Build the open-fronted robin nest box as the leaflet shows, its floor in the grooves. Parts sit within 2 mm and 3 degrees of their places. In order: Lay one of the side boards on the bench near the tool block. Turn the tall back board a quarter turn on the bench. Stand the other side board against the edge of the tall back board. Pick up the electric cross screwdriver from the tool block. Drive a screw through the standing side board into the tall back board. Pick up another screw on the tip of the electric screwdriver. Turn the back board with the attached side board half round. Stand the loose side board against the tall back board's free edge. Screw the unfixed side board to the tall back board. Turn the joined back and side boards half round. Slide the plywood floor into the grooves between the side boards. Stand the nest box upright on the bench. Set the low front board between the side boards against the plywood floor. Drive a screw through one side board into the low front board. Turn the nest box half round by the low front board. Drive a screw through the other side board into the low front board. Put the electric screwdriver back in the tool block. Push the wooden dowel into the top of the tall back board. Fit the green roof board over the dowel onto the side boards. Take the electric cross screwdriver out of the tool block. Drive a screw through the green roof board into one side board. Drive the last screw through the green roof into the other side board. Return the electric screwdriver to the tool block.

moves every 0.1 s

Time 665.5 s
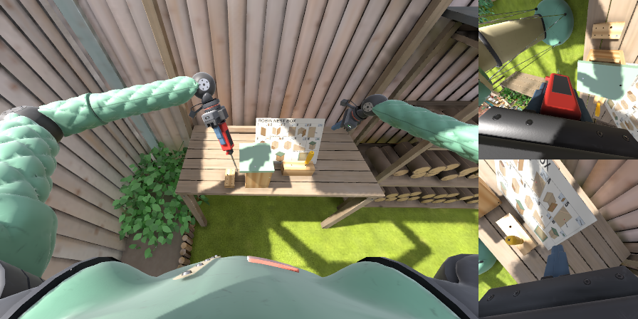C552 R629648416475590536545478587000e687576278 L487621363535582455534534588042e354577331 E500552

L491545526509495509500e511507507
L504547529514491513500e522505516
L511547530516490515500e528504521
L512549530518489516500e532505523
L512546530518489516500e536506524
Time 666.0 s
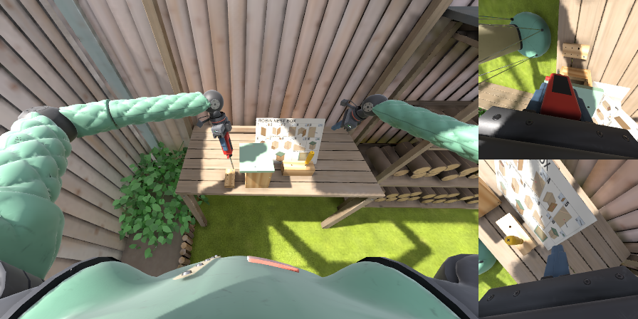C552 R629649415475590536545478587000e687576278 L487646378520596479515519597042e362579336 E500552

L510545529517489516500e539508524
L508538521513492512500e534509519
L505532514510494508500
L502521506506497504500
L500513501
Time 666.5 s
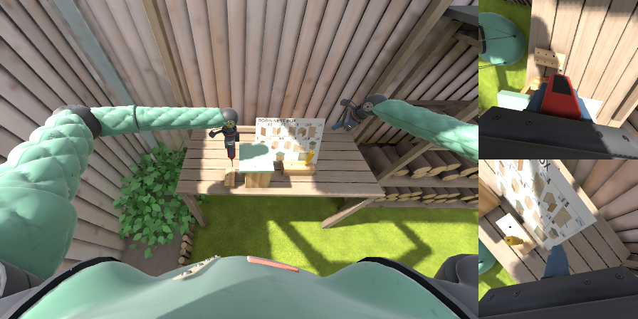C552 R628649415475590536545478587000e686576278 L490666388502600500501500600042e373583343 E500552

L500507499
L500505499
L500504499
L499504499
L499503499
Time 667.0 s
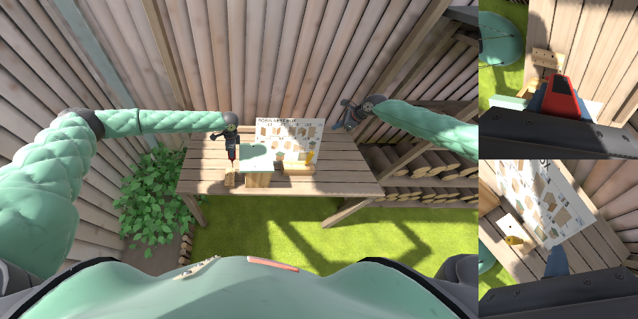C552 R628648415475590536545478587000e686576278 L491670388502600501500499600042e374585343 E500552

L499502499
hold
hold
hold
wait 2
L499497500
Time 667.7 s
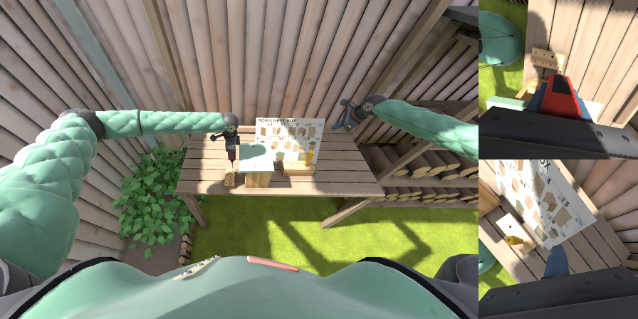C552 R628648415475590536545478587000e686576278 L491672388502600500500499600042e375586343 E500552

hold
hold
hold
L499502499
L498506498500499500500
L498507498
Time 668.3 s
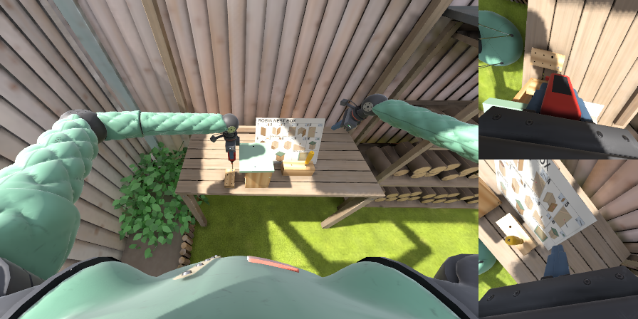C552 R628648415475590536545478587000e686576278 L491674388502600500500500600042e375587343 E500552

L498505499
L498504499
L499502499
L499500500
L499500500
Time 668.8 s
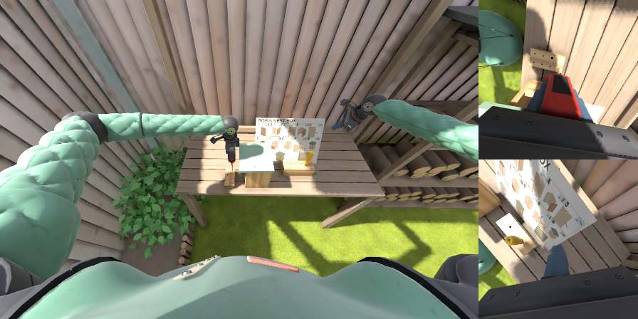C552 R628648415475590536545478587000e686576278 L490676389502600500500500600042e375588343 E500552

L498499499
L498498498
L499498497
L501498497
L501498499
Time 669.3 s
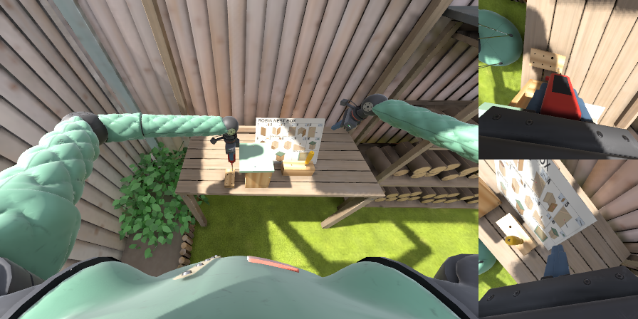C552 R628648415475590536545478587000e686576278 L491676388502600501500500600042e375588342 E500552

L501498500
L499498500500500500500
L498499499
L497500499
L498501499
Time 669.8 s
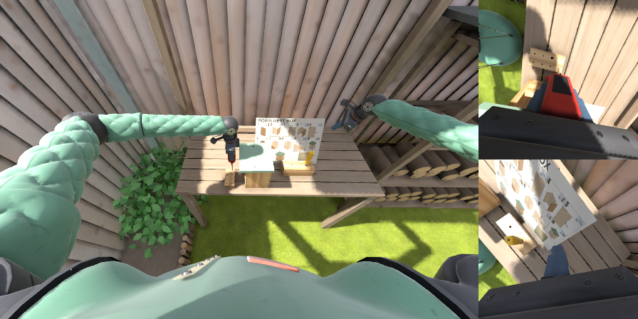C552 R628648415475590536545478587000e686576278 L490676389502600500500500600042e375589342 E500552

hold
L499500499
L499492499e505496504
L499482499e504491505
L499473499
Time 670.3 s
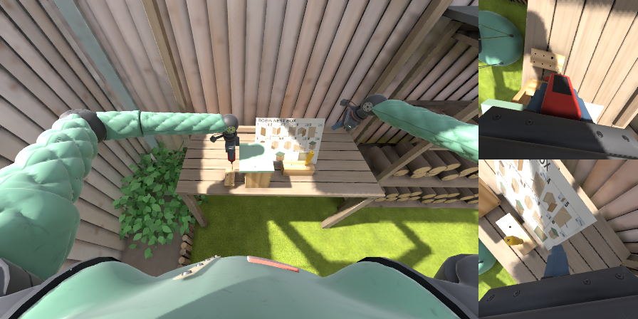C552 R628649415475590536545478587000e686576278 L490672389502600500500500600042e375586343 E500552

L499472498
L499473498
L499475499
L499483499
L499493499
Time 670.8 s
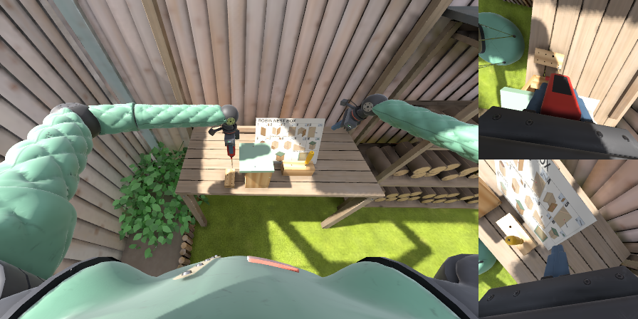C552 R628648415475590536545478587000e686576278 L490662389502600500500500600042e373581343 E500552

hold
hold
hold
hold
L499484499502502504500
L498468500504504508500e513480512
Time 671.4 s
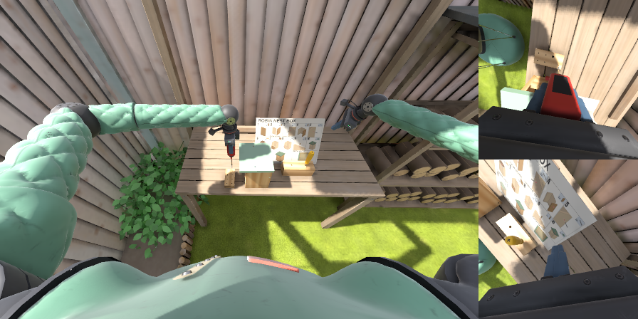C552 R628648415475590536545478587000e687576278 L490660388500600501501499600042e374580344 E500552

L499453501506506511500e517467516
L500444502507508513500e521460518
L505441503506507512500e524460518
L510441504505506509500
L520446507
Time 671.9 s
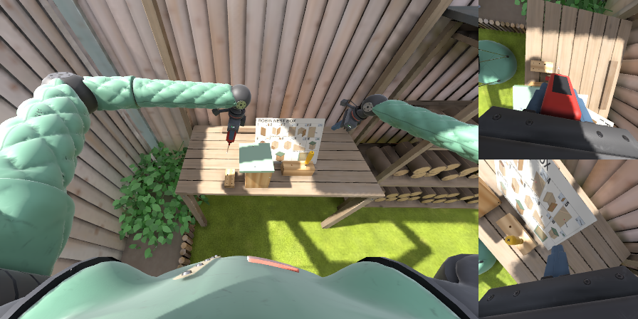C552 R628649415475590536545478587000e686576278 L492634390481597513513490599042e381561351 E500552

L529453509500499499500
L539460511497496494500
L546464512494494489500e536498514
L549469512493493487500e536502513
L547472512494492487500
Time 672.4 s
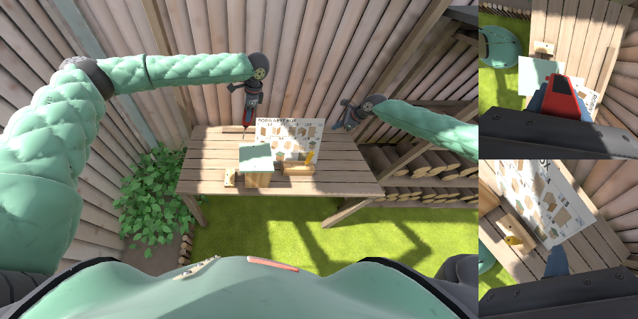C552 R628648415475590536545478587000e686575278 L513614397492600505505496600042e395555357 E500552

L532488508496494490500
L516503503498497494500
L503509500
L499506499
L498504498
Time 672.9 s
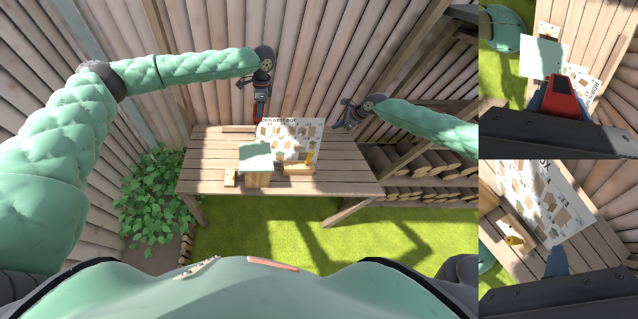C552 R628647415475590536545478587000e686575277 L522613399502600500500500600042e400559359 E500552

L499504498
L499503499
L499502499
hold
hold
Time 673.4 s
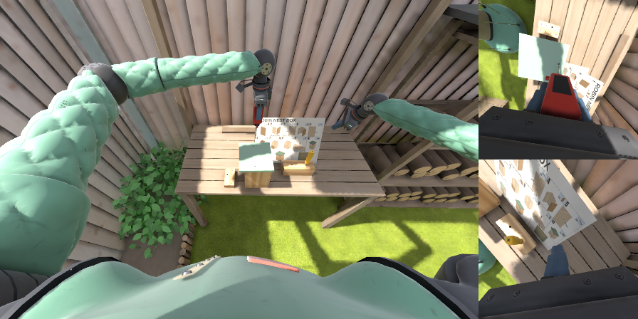C552 R628648415475590536545478587000e686575277 L522616399502600500500500600042e400560359 E500552

hold
hold
hold
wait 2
L497502498
L495507498
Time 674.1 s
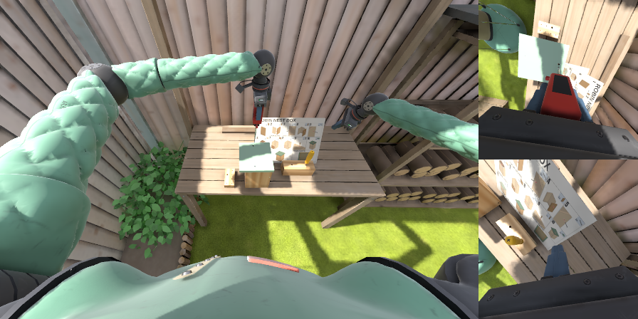C552 R628648415475590536545478587000e686575277 L522617399502600500500500600042e400560359 E500552

L494511498499500499500
L495510499
L496508499
L498506499
L500504498
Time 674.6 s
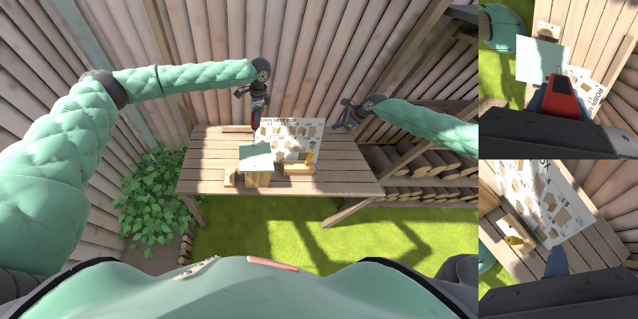C552 R628648415475590536545478587000e686575277 L520623399502600499500501600042e399564358 E500552

L500503498e508501502
L499503498e508501502
L498503499
L498504499
L499503499
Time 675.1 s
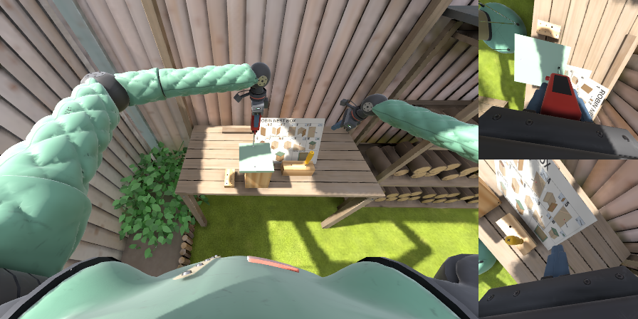C552 R628649415475590536545478587000e686576278 L520626399502600500500501600042e399565358 E500552

L499502498
L499501498
hold
L499499499
hold
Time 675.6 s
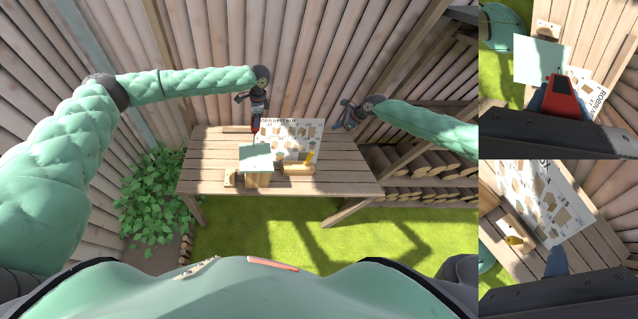C552 R628648415475590536545478587000e686575278 L520628399502600500500500600042e399566358 E500552

hold
L499499498
L499500498
L499501498
L499502498
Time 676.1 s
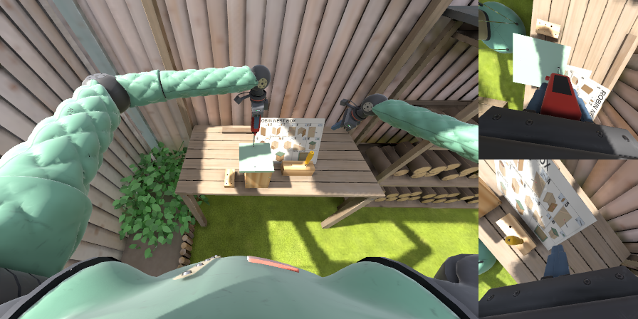C552 R628648415475590536545478587000e686576278 L521628399502600500500500600042e399566358 E500552

L499503498
L498504499
L498506499
L499507499
L499507498
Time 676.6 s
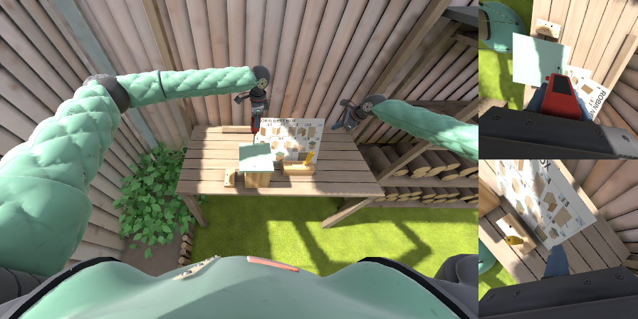C552 R628649416475590536545478587000e686576279 L521628400502600500499500600042e399567358 E500552

hold
hold
hold
hold
hold
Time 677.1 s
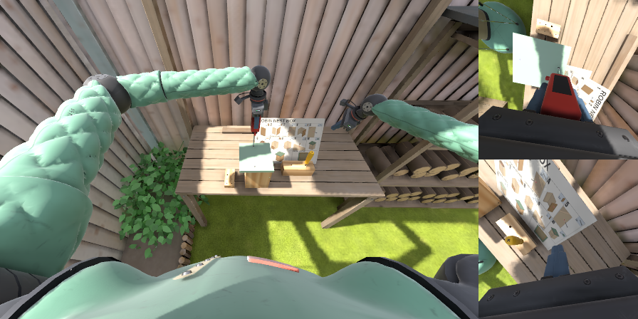C552 R628649416475590536545478587000e686576279 L521629400502600500499500600042e399567358 E500552

hold
hold
hold
hold
hold
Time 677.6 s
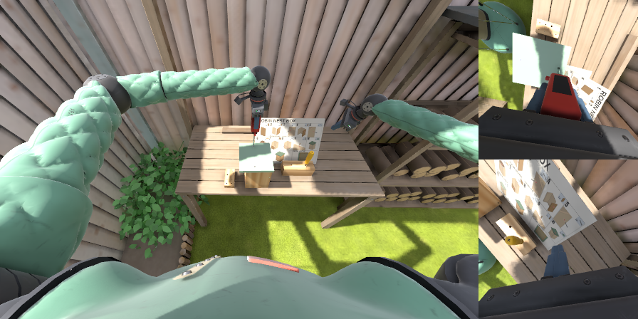C552 R628649416475590536545478587000e686576278 L521629400502600500499500600042e399567358 E500552

hold
L499507498
L499509498
L499511498
L498512498
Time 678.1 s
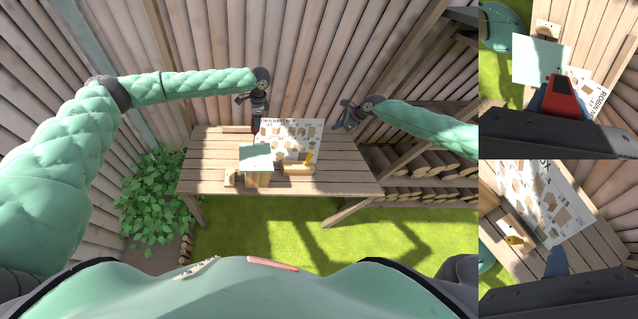C552 R628648416475590536545477587000e686576279 L521629400502600500499500600042e400568359 E500552

hold
L498513499
hold
L499513498
hold
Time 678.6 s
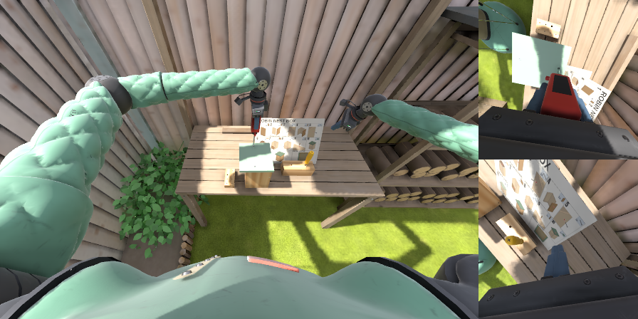C552 R628649416475590536545478587000e686576279 L521630400502600500499500600042e400568359 E500552

hold
L498512498
hold
L498512498
hold
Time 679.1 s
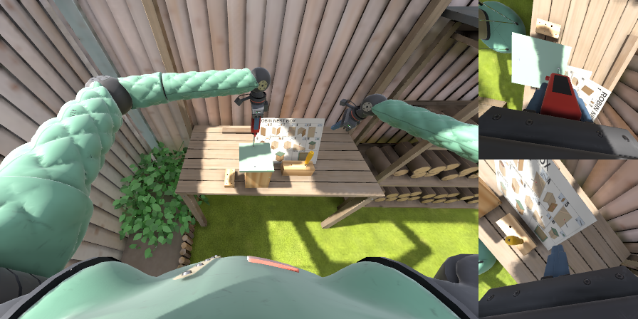C552 R628649416475590536545478587000e686576279 L521630400502600500499500600042e400568359 E500552

L498512498
L498512498
L499512498
L499512498
hold
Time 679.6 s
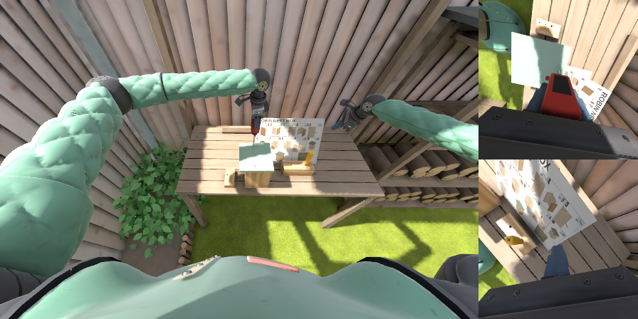C552 R628649416475590536545478587000e686576279 L521631400502600500499500600042e400568359 E500552

L498512498
L498512498
L498512498
hold
L498512498
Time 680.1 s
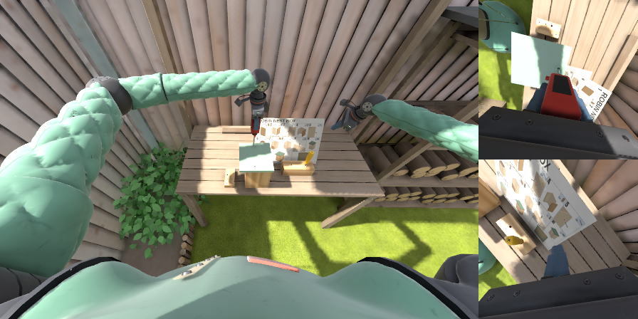C552 R628649416475590536545478587000e686576279 L521631400502600500499500600042e400569359 E500552

L499512498
L499512498
L499512498
L498512498
L498512498
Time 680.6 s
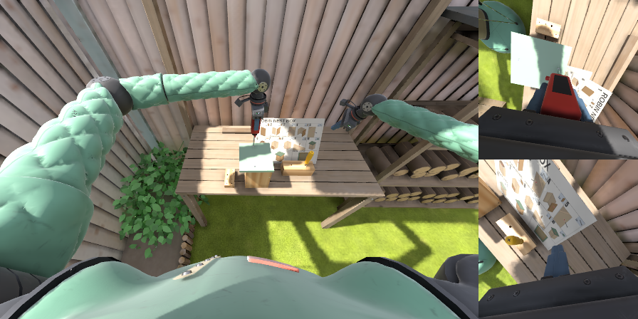C552 R628649416475590536545478587000e686576279 L521632400502600500498500600042e400569359 E500552

L498512498
hold
L499513498
hold
hold
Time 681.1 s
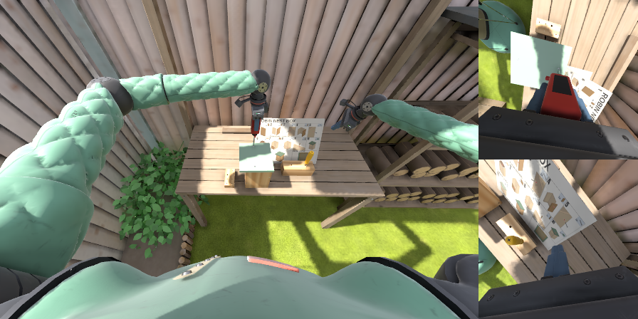C552 R628648416475590536545478587000e686576279 L521632400502600500498500600042e400569359 E500552

L498512498
hold
hold
hold
hold
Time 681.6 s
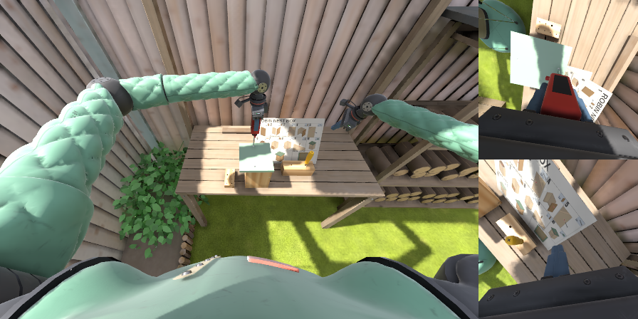C552 R628649416475590536545478587000e686576279 L521632400502600500498500600042e400569359 E500552

hold
hold
L499512498
hold
hold
L498513498
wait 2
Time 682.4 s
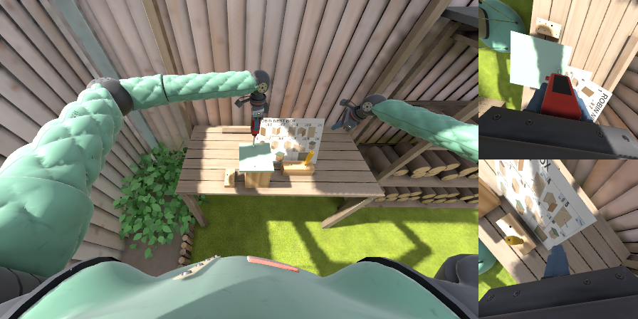C552 R628649416475590536545478587000e686576279 L521632401502600500497500600042e400569359 E500552

hold
L498510498
L498506498
L498501498
L498495498
L498485498
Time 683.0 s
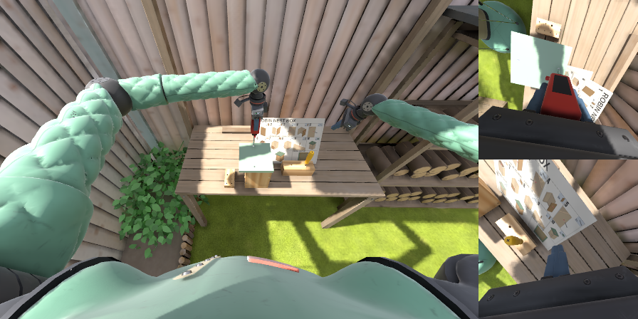C552 R628649415475590536545478587000e686576278 L520631399503600499499501600042e399569357 E500552

L499474498
L499469497
L499473497
L499484498
hold
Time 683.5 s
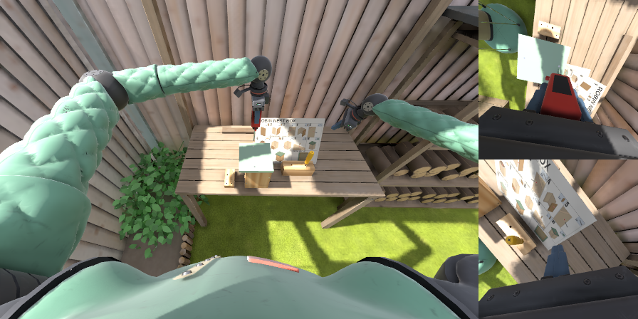C552 R628648415475590536545477587000e686575278 L521621399502600500500500600042e399564358 E500552

hold
hold
hold
L498497498
hold
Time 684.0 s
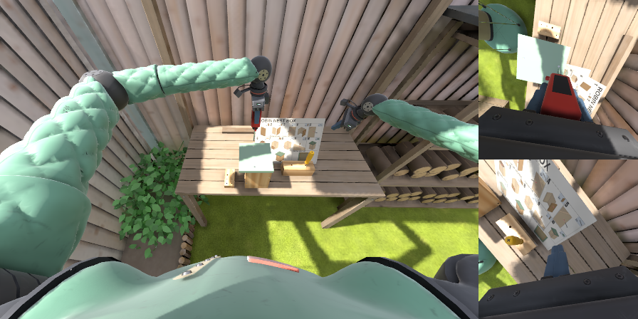C552 R628648415475590536545478587000e686575277 L520621399502600500500500600042e399564358 E500552

hold
hold
hold
L511499501505502496500e510501503
L524500503510503492500
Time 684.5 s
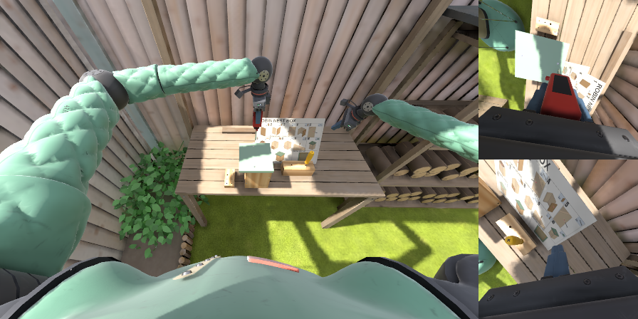C552 R628648415475590536545478587000e686575278 L522621399504600502501498600042e399564358 E500552

L537500504515504488500
L544501505518506486500
L551504505518506486500
L553507504516506487500e530520505
L552513500511504491500e538518506
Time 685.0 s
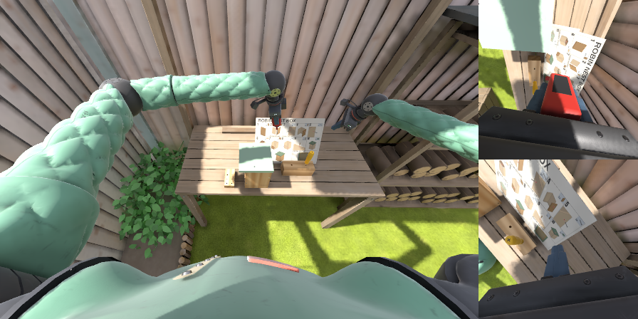C552 R628648415475590536545478587000e686575278 L548624403529591530506467594042e407570360 E500552

L550520496505502496500
L545526491497500503500
L541531487491499508500
L539534484487498511500
L537535484486497512500
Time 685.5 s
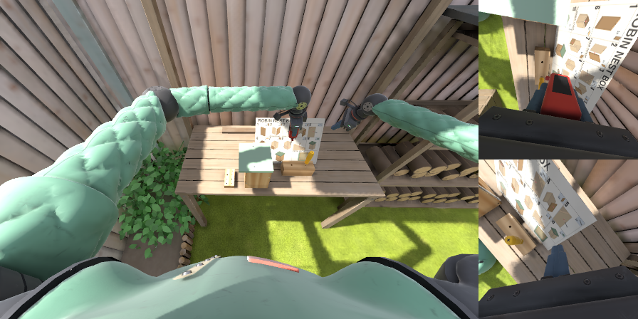C552 R628648415475590536545478587000e685575278 L571641398518597518508480598042e433578362 E500552

L536533484485496512500
L533533484486497512500e572515491
L524530487490498509500e559514490
L514524493495499505500e539515490
L504516497498499501500e522513493
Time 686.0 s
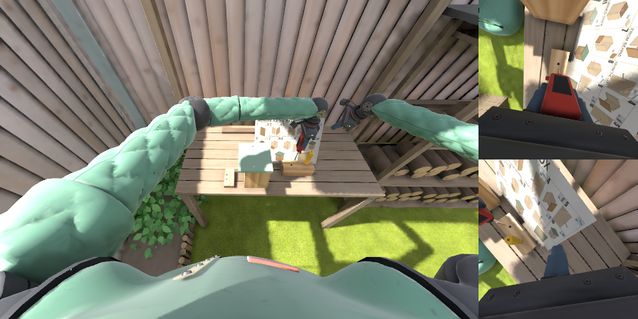C552 R627649415475590536545478587000e684575278 L583657393502600501506499600042e459585359 E500552

L500511498
L498505499500500500500
L498504499
L500504498
L500503499
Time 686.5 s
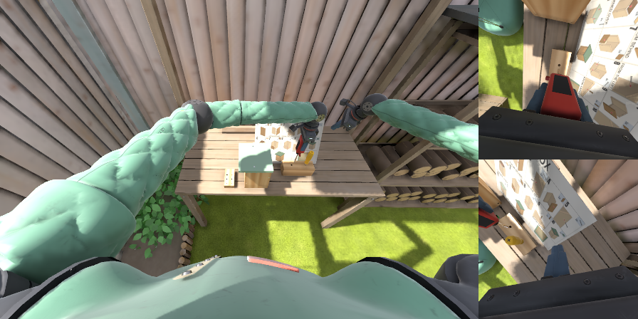C552 R627648415475590536545478587000e685575278 L584662393502600499505500600042e461587358 E500552

L499502499
L498501499
hold
hold
hold
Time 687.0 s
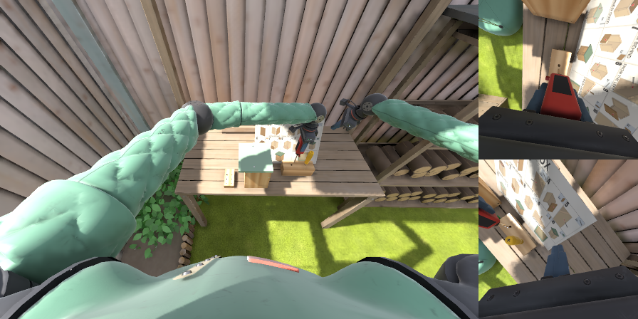C552 R627648415475590536545478587000e685575278 L584663393502600500505500600042e461588358 E500552

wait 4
L500498499
hold
L499497499
hold
hold
hold
